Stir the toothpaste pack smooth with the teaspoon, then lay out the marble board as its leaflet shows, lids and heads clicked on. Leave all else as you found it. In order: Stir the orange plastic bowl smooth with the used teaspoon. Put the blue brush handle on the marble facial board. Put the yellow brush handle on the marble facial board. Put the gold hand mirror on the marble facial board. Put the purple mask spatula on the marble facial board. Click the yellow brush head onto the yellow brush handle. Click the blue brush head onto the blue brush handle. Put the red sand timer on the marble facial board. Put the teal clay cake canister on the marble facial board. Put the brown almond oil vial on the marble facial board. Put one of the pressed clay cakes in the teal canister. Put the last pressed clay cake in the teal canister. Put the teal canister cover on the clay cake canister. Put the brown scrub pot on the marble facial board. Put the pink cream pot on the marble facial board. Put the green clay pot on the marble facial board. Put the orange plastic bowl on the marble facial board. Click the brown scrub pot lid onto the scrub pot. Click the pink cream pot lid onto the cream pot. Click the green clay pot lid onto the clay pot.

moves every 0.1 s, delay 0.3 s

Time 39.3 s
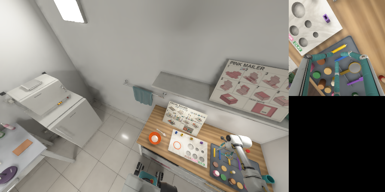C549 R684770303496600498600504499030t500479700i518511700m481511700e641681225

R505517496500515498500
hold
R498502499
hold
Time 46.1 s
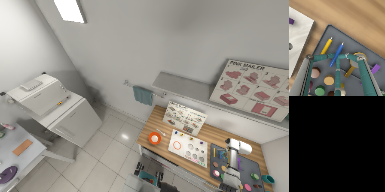C549 R691783300501600504591501459007t500485699i507506697m498506698e626713232

R445471523526480498500
R439485526526482499500
R437493527526484500500
R436498527526486501500
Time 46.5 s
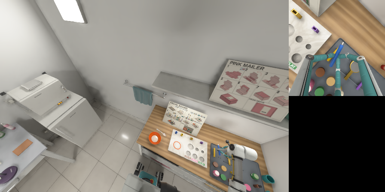C549 R681768307501596529598505480007t500485699i507506697m498506698e625716215

R436500528527487502500
R436502528527490502500
R436502529527492502500
R435502529526495502500
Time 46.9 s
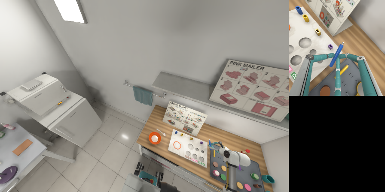C549 R661765317494584554600507499007t500485699i507506697m498506698e616725204

R435502530526497502500
R434503530526500502500
R434503530527502501500
R433503530527505500500
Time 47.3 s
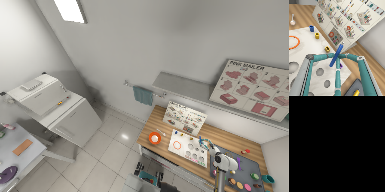C549 R641765328487565575599508510007t500485699i507506697m498506698e601737200

R433503531527507500500
R433503531526509499500
R432504531526509498500e418516507
R434504531525510497500e427510506
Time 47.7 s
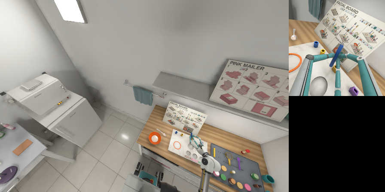C549 R620765339488541591599506510007t500485699i507506697m498506698e580748198

R439505529524510496500
R454509522519509497500
R470512514513507498500
R485510506
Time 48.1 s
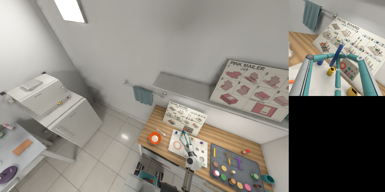C549 R601765349498514599600503502007t500485699i507506697m498506698e554755200

R493506502503502499500i481489491m519483489
hold
hold
hold
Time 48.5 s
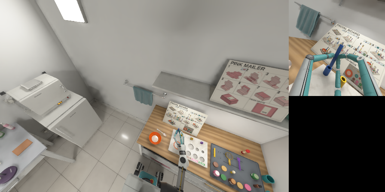C549 R592767354506500600600501494007t500485699i507506697m498506698e548755199

hold
R499499500
R499501500501500502500
R500503501502500504500
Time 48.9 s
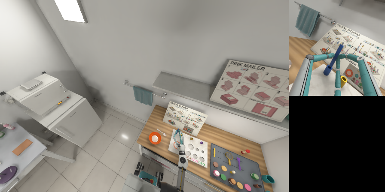C549 R592767354506499600600500494007t500485699i506506697m498506698e549755199

R500505501502500504500
R500505501
R499505500
R499505500
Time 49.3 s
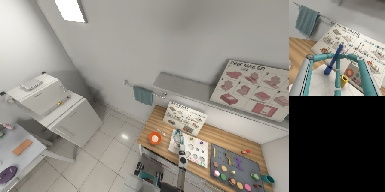C549 R592768354506498600600503494007t500485699i506506697m498506698e550754199

R499505500
R499505500
R499504500
R499504500
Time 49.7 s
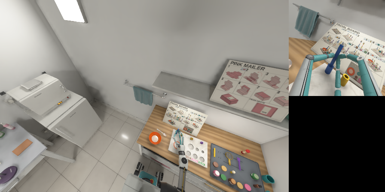C549 R592770355506498600600504494007t500485699i506506697m498506698e552754199

R499504500
hold
hold
hold
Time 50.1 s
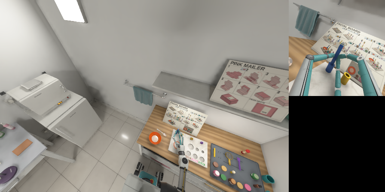C549 R592772355506498600600504494007t500485699i506506697m498506698e552755199

R499498499
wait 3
Rt500515495i486491494m514486492
R499498500t500505499i495497499m505495498
Rt500499500i501500500m499500500
Rt500499500i501501500m499501500
Rt500499499i501501499m499501499
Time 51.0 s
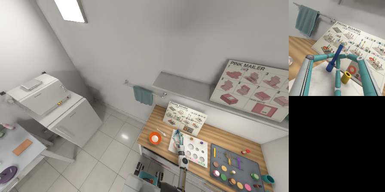C549 R592773355506498600600504494007t500485699i506506697m498506698e552755199

R499498498t500499500i502501500m498501500
R498496492t500497500i502501500m497501500
R500493484499499501500i502501500
R510490474494493501500t500496500i506502501m490503500
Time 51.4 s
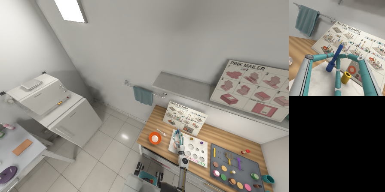C549 R592773355506498600600505494012t500483699i508508698m496508699e552755200

R522488467488485502500t500498500i507502501m489503500
R538489467481478502500t500499500i507502501m490502500
R549491471477474501500t500501500i504501501m495500501
R558493475474473499500
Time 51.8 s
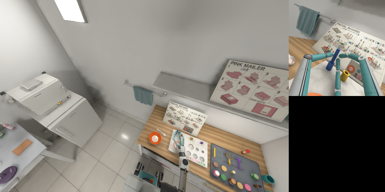C549 R593771351504499600600505496019t500479699i511509698m492509699e554753195

R563493476472473497500
R566492475470476494500
R569491473469479491500
R569491473469485489500
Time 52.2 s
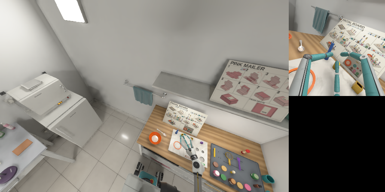C549 R605770341479520596598508519029t500479699i518511699m482511700e582745188

R568491472469490488500
R567491472469498487500
R566492471469505487500
R565493471469512487500
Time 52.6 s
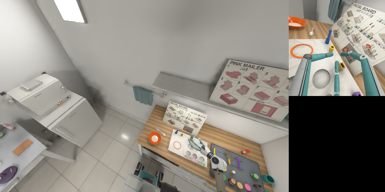C549 R623771333461551577591511540029t500479699i518511699m482511700e612727194

R564494472469519487500
R562495474470525489500
R560496475470530490500
R557499477471533493500
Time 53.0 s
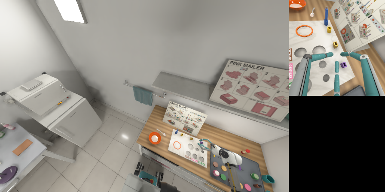C549 R645771322470578555593511535029t500479699i518511699m482511700e626711199

R554503479472535495500
R546514483473536498500
R537523487475535499500
R522526492480529500500
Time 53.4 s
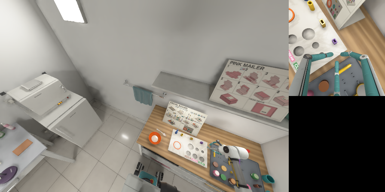C549 R666772313492594532600508504029t500479699i518511699m482511700e632703206

R511523496486521500500
R503515498
hold
hold
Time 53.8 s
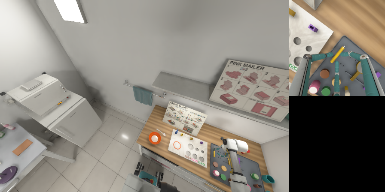C549 R680778306499600507594503465029t500479699i518511699m482511700e631706223

hold
hold
R498504500500501500500
R498509500
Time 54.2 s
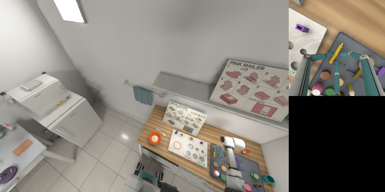C549 R681782305500600500590500456029t500479699i518511699m482511700e630708228

R498514499
R498515499
R498512499
R498508499
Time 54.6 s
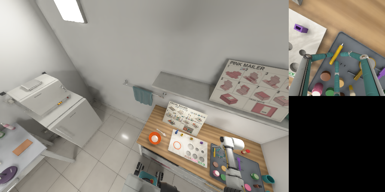C549 R681784306500600500589500455029t500479699i518511699m482511700e630708228

hold
hold
hold
Rt500502500i498499500m503498500
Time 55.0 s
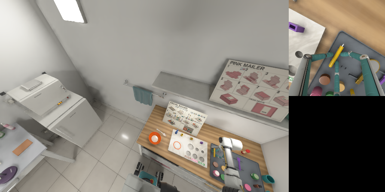C549 R681788305500600500589500455029t500479699i518511699m482511700e629710229

Rt500504500i496498500m505497500
Rt500504500i496498500
Rt500504500i496498500m505497499
Rt500504500i496497500m505497499
Rt500500501m505497500
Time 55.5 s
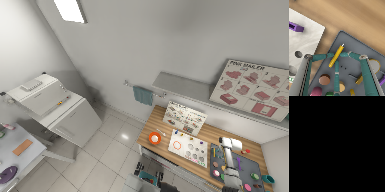C549 R681788305500600500589500455023t500482699i515509699m484509700e629710229

Rt500499500i501500500
Rm505497500
R498499500m506496500
Rm506496499
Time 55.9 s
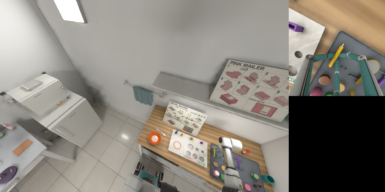C549 R681788305500600500589500455018t500483700i513508700m487508700e629710229

Rm507495499
Rm507495499
hold
Rm507495499
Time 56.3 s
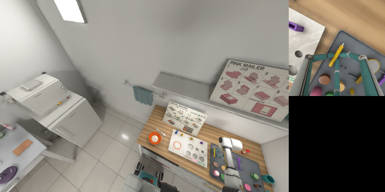C549 R681788305500600500589500455018t500483700i514509700m489507701e629710229

Rt500503499i496498499m507495497
Rt500511496i487492495m516489492
Rt500517494i479488491m524485488
Rt500519493i479487490m524483487
hold
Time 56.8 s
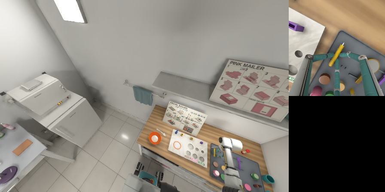C549 R681788305500600500589500455016t500483699i514508699m491507701e629710229

hold
R498491500501499499500
R496481500503497499500
R491466501511490497500
R484453502520483496500
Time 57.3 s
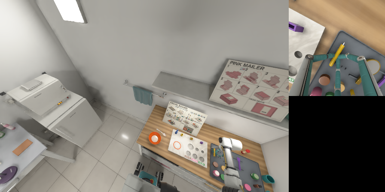C549 R681788305500600500589500455007t500485698i506506697m498507699e629710229

R473447506527477496500
R462449512531475497500
R450461520534475498500e497485435
R441476526535476499500e488499444
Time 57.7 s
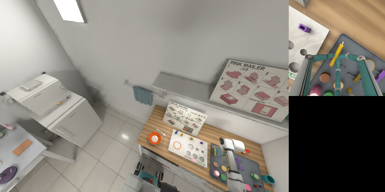C549 R679781306502600509593502463007t500485698i507506697m498506698e630708220

R436488529536480501500
R434496531536483502500
R434500531536489502500
R433503531536493502500
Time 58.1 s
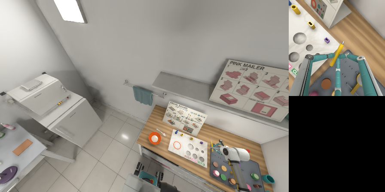C549 R666768314498591542599507490007t500485698i507506697m498506698e630703199

R433504531536498501500
R432505531537502501500
R431505532537506500500
R430505533536509499500
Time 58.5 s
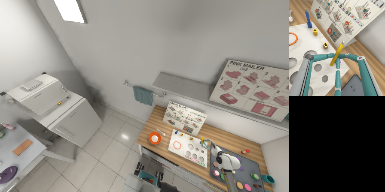C549 R645766327488568572599508509007t500485698i507506697m498506698e619715188

R430505533535512497500
R433506532533513496500
R447509526527512496500
R465512517519510497500
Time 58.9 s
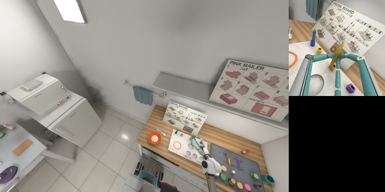C549 R624766338491535593600505508007t500485698i507506697m498506698e596735185

R483511507
R493506502505503499500
Ri482490492m519483489
hold
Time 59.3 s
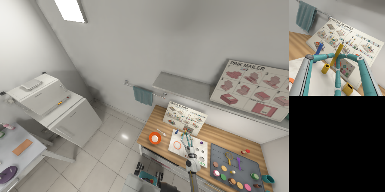C549 R608767348504504600600501496007t500485698i507506697m498506698e582745188

hold
R498498500i483488492
hold
hold
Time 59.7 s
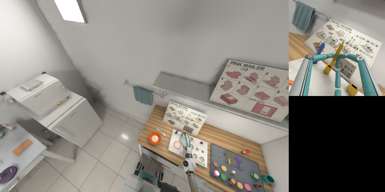C549 R607768348507500600600500493007t500485698i506506697m498506699e587743189

R498499500499500503500
R498501499498500506500
R498502499498500507500
R498504499
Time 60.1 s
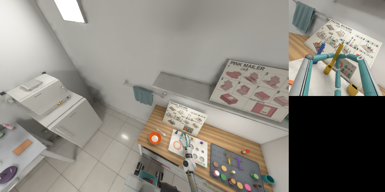C549 R607769348506500600600500494007t500485698i506506697m498506699e587743189

R498505499
R499505499
R499505499
R499504500
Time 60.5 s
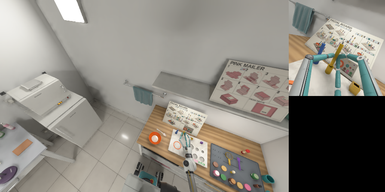C549 R607770348506502600600506494007t500485698i506506697m498506699e583744189

R499504500
R499504500
hold
R498501500
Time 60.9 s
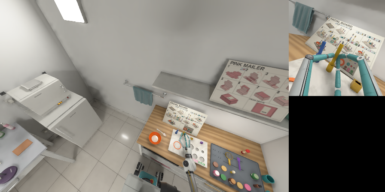C549 R607772348506502600600507494007t500485698i506506697m498506699e587743189

hold
hold
hold
Rt500509497i491494496m509491495
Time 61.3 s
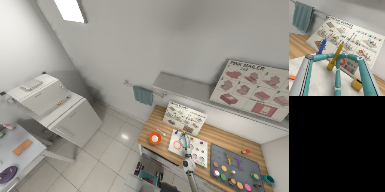C549 R607773348506502600600507494007t500485698i506506697m498506699e589742189

R498497500t500499500i500500501m500500501
Ri501500500m499500500
Rt500499500i501501500m499501500
Rt500499500i502501499m498501499
R499497498t500498500i502501500
